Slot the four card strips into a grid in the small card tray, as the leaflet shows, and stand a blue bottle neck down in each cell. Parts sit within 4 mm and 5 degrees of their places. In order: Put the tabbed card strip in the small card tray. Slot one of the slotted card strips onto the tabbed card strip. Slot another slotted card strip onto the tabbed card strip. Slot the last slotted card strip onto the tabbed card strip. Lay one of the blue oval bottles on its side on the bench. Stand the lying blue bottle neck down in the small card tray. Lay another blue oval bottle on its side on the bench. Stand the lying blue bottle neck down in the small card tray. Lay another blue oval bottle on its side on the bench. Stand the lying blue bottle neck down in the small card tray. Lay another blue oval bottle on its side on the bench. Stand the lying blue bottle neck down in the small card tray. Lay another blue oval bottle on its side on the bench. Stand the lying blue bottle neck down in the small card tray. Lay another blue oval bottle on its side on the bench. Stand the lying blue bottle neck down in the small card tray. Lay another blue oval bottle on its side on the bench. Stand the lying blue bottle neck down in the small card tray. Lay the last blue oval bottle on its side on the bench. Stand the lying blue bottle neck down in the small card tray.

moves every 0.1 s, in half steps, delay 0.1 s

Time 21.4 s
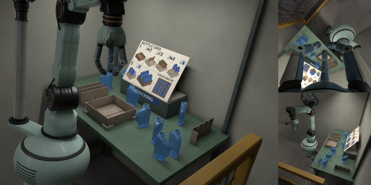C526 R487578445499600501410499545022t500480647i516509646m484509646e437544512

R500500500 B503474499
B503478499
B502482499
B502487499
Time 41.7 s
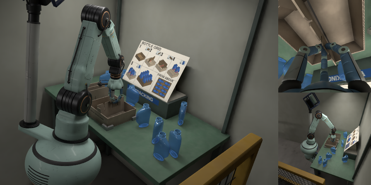C526 R482680585503600498522502598001t500492645i509505646m494502646e459552533

R503500496509498509500
R504502498509500509500
R502502499509500509500i488492493m511498495
R502504499
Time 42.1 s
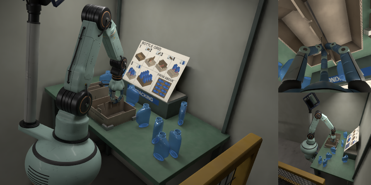C526 R482680584497600503521497598001t500492645i509505646m494502646e460551531

R502504499504500503500
hold
hold
hold
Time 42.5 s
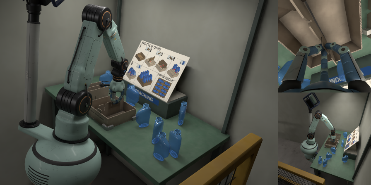C526 R482681584495600506521495598001t500492645i509505647m494502646e461551531

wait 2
R500498500500502500500i488491492m511499494
R500496500501504502500
R500498500501508502500
R500500500500510500500i487494493m510495493
R500500500500508500500
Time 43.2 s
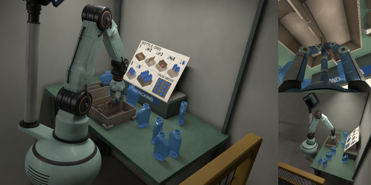C526 R482680584494600506524495597001t500492645i510504647m494503646e460551530

R498502501500504500500
hold
hold
hold
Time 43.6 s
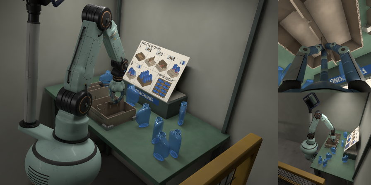C526 R482681584494600506528495596001t500492645i509505647m494502646e460551531

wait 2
Rt500503498i494496496m506498497
Rt500501500i499500500m501500500
Rt500498500i502501500m498501500
Rt500496500i503502500m496502500
Rt500491500i507504499m491506500
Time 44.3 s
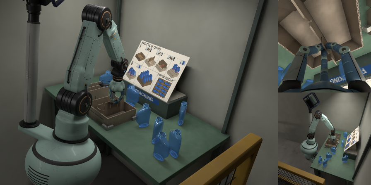C526 R482681584494600506528495596005t500490646i511506647m492503646e460551531

Rt500490501i507504500
Rt500494501i505503500m493505501
Rt500497501i502501500
hold
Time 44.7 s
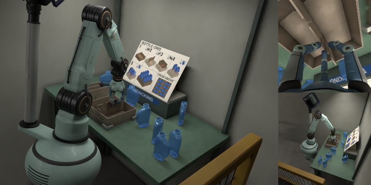C526 R482681584494600506528495596023t500481646i518510647m484508646e460551531

Rm499501500
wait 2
R500476500
R496450502500498500500
R478434518499482498500
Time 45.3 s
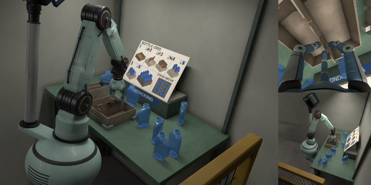C526 R482677585495600507528495596024t500480647i518510646m482510647e460550529

R452432538496462497500
R425450556496442497500
R404470567496428497500
R390488567496422496500
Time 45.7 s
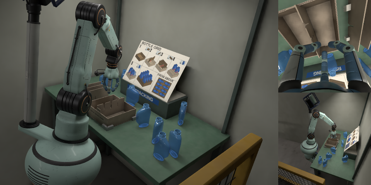C526 R470665593495600503495497600024t500480647i518510646m482510647e455548525

R388498561497422495500
R393510550500430496500
R404518537501440497500
R434526524501458497500
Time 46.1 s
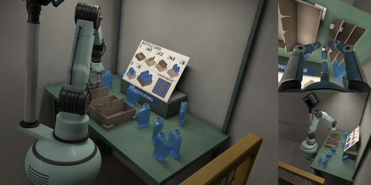C526 R447665605499600499444500583024t500480647i518510646m482510647e450551534

R463530512500478500500
R483524506500490500500
R495512503
hold
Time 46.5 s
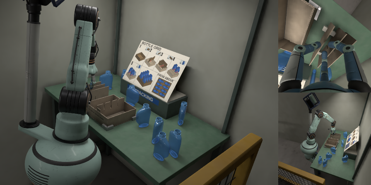C526 R439670608501600499431501573024t500480647i518510646m482510647e447554540

R499502498501500502500
hold
R500500500
hold
hold
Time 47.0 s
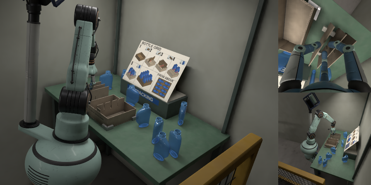C526 R439671608500600499431501572024t500480647i518510646m482510647e447554540

R500518500
R501538502t500505500i496498500m504498500
R501544502
R500538500t500505500i496498500m504498500
R499526498t500505500i495498500m505498500
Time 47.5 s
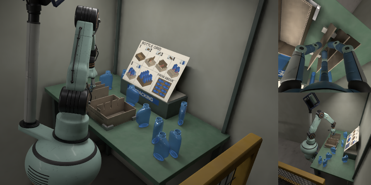C526 R439677608500600499431501572018t500484647i515508647m485508647e447556544

R500514500t500505500i496498500m504498500
Rt500505500i496498500m505497500
Rt500505500i495497500m505497500
R500500500t500500499i499500500m505497500
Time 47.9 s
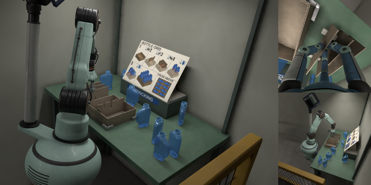C526 R439681608500600499431501572008t500489647i511507647m489506647e447557546

Rt500500499m506496499
R500500500499500498500t500506498i495496497m505496497
Rt500514494i485491492m513492491
Rt500521489i478487485m520487484
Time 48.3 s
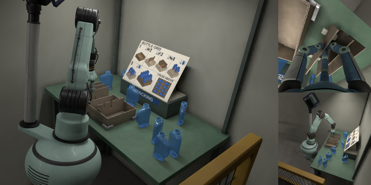C526 R439681608501600499431501572004t500489647i509506647m493505647e447557546

Rt500521487i478486483m522485482
R500496500t500521487
R500478500i480486484
R502454499500502500500t500520488m521485482
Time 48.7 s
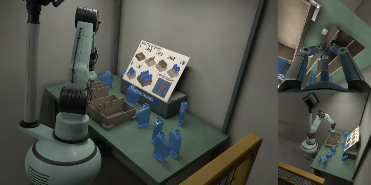C526 R439680608501600499431501572000t500492647i506505645m495505646e447557546

R511428499500510500500
R525412496500524500500
R552418492500550500500
R575432489500572500500m520484483
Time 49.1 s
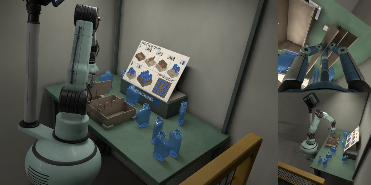C526 R442666608501600499438501578000t500492647i506505645m495505646e448553538

R584450484498582501500i479486483m521486482
R580464482498582501500
R578472476500582500500
R576476473499582498500
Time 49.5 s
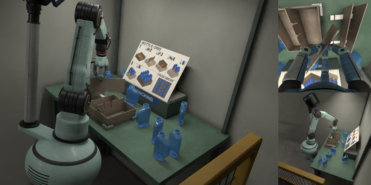C526 R459655605500600499491501600000t500492647i506505645m495505646e452549529

R569482472499576498500
R559490475499566498500
R541504479500548500500
R525512487500532500500
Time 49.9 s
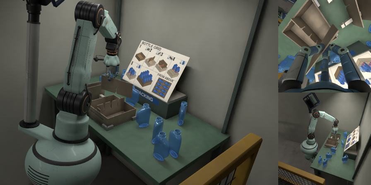C526 R473651599500600499546501589000t500492647i505505645m495505646e454548524

R514510493499516498500
R507506496499506498500
hold
hold
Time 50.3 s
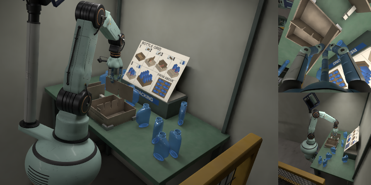C526 R477653597500600499559501581000t500492647i505505645m495505646e455548524

hold
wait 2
R499526498499500503500
R500552496497498504500
R502566499
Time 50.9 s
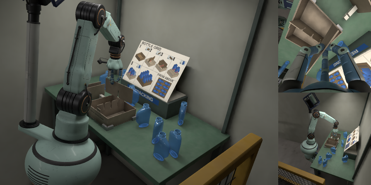C526 R477656596499600498559502581000t500492647i505505645m495505646e455548525

R500568500
R500568500
R500562500
R502538499
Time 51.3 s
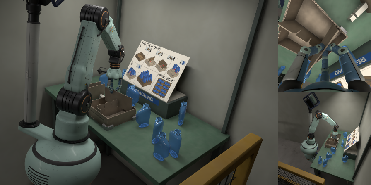C526 R477671596498600497558503581000t500492647i505505645m495505646e458552533

hold
hold
hold
R498516501
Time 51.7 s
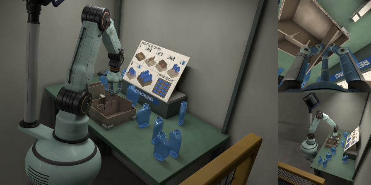C526 R477674596498600498558503581000t500492647i505505645m495505646e459553536

R498532501
R500530500
R503520501
R503512501501504502500
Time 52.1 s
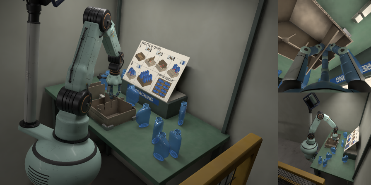C526 R477679596498600498558503581000t500492647i505505645m495505646e460554539

R502508504501510502500
R504504504500516500500
R505502506500522500500
R504500504500520500500
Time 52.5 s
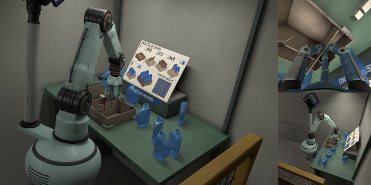C526 R478681597497600498565503576000t500492647i506505645m495505646e460555540

R504500503500514500500
R501500502500508500500
R501500502
hold
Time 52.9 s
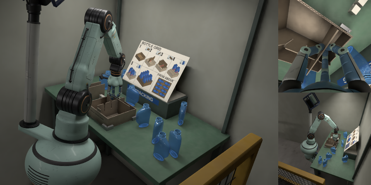C526 R478681598497600498572503569000t500492647i506505645m495505646e461556541

hold
Rt500515491i484489488m517489487
Rt500505498i494496497m506496497
Rt500499500i501500500m499500500
Rt500497500i503501500m497501500
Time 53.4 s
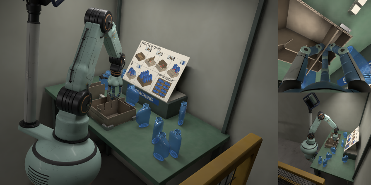C526 R479681598497600498572503569000t500491647i506505646m494505646e461556541

Rt500496499i504502499m496502499
Rt500490499i509504500m491504500
Rm490504500
Rt500494500i507503501m493503501
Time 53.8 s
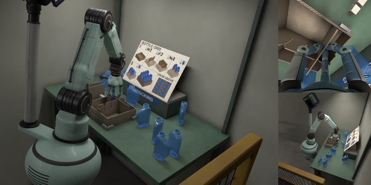C526 R479681598497600498572503569011t500485647i510507645m490508646e461556541

Rt500499500
Rm499500500
hold
hold
R500476500
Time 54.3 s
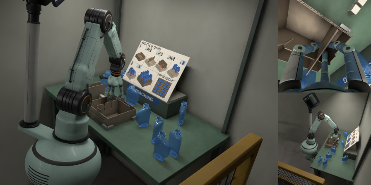C526 R479681598497600498572503569024t500480646i517510646m483510646e461556541

R495454498
R467452501495496503500
R438462511488496504500
R421482542489508501500
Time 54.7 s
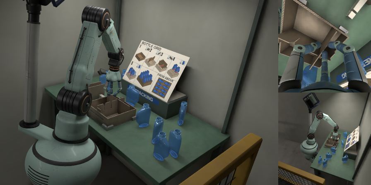C526 R474673598496600496571506570024t500480646i517510646m483510646e459553537

R417498571493522499500
R423500591498536496500
R433492599504548494500
R446486597508552494500
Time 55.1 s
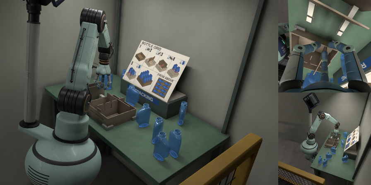C526 R457671613498600492583506555024t500480646i517510646m483510646e454557545

R456486587509548495500
R470500565508534498500
R484512539508522498500
R492512520506512499500
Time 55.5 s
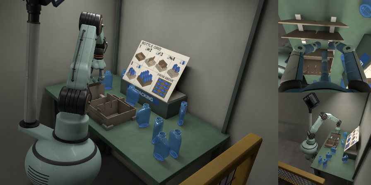C526 R449670630500600497596501527024t500480646i517510646m483510646e450563555

R497504508
R500502504
hold
hold
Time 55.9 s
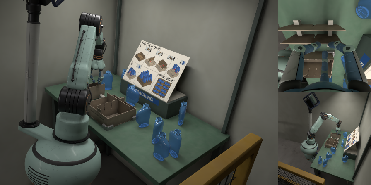C526 R448671632500600499597500524024t500480646i517510646m483510646e449565557

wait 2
R502518499
R500538500t500505500i497497500m504498500
R501544502
R501536502t500505500i496498500m504498500
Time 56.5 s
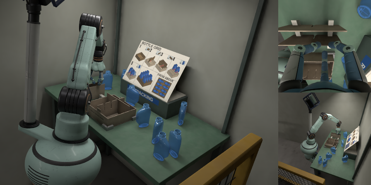C526 R448675632500600499597500524022t500481646i517510646m484510646e449566558

R500526500t500505500i496498500m504497500
R500514500t500505500i496498500m504497500
R500506500t500505500i496498500m504497500
Rt500505500i496498500m504498500
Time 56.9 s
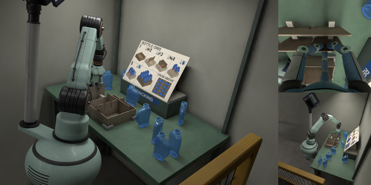C526 R448681632500600499597500524010t500488647i512507647m489507647e449568561

Rt500499500i496498500m500500499
Rt500499500i496497500m500500499
Ri495497500
Rt500501500i499499500
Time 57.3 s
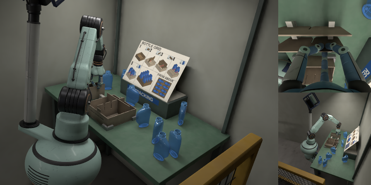C526 R448681632500600499597500524007t500489647i509505647m489506647e450568561

Rt500508496i491495494m510495495
Rt500515492i483491487m518490489
R500496500t500518489i477488482m524487483
R500476500i479489483
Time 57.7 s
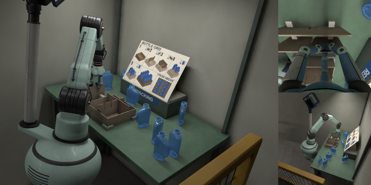C526 R448681632500600499597500524001t500492646i506502646m490505646e449568561

R502452499500498500500
R506430499500486500500
R513418498500468500500
R522424491500444500500
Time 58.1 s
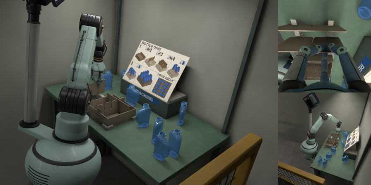C526 R449672632500600500596500528000t500493645i505502645m491505645e450565557

R530442480499426498500
R536454464499418498500
R540460446497416499500
R540466424498416501500
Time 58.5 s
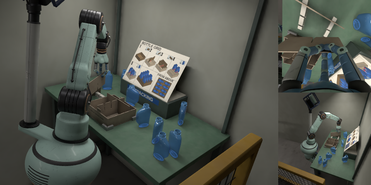C526 R455658628501600500571499571000t500493645i505502645m491505645e451559548

R539470409498416501500
R535476395499416498500
R530482391499418498500
R524490396497424499500
